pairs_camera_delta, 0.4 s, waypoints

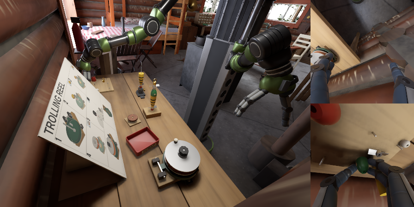R -445 -115 845, -24 95 21, 82 31 -49, 21, tips 0 -20 146, 12 20 147, -12 17 146. L 360 46 474, -16 92 36, 96 23 -16, 126, tips 0 75 145, 12 -74 147, -12 -74 147. Base. Camera 1318, 9 -80 -59

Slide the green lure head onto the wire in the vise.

R: position x=+113 y=-66 z=-50 rotation rx=+0.8 ry=-2.7 rz=-2.1 grip=-14 thumb thumb_x=+0 thumb_y=+4 thumb_z=-1 index index_x=+0 index_y=-6 index_z=-1 middle middle_x=+0 middle_y=-1 middle_z=+0 | L: position x=+0 y=+0 z=+0 | base forward=+0 left=+0 turn_left=+0.0
